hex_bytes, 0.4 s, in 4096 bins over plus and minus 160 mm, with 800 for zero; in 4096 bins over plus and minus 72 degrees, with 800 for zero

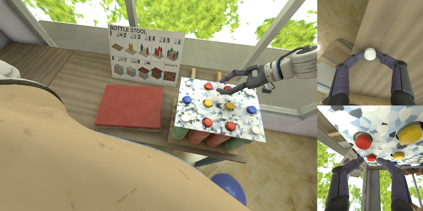R 251 422 323, -58 77 28, -43 0 -90, 30, tips 0 -23 146, 0 24 147. L -546 663 295, 0 100 0, -28 0 96, 26, tips 0 21 146, 0 -21 146. Base. Head 31 61. Camera 1478, 0 88 48, 100 0 0

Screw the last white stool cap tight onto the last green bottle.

7FC7FF804800800800C338008008008008008007B37F37E38018007E3EC88007A27DC80086D7C0800800800800800
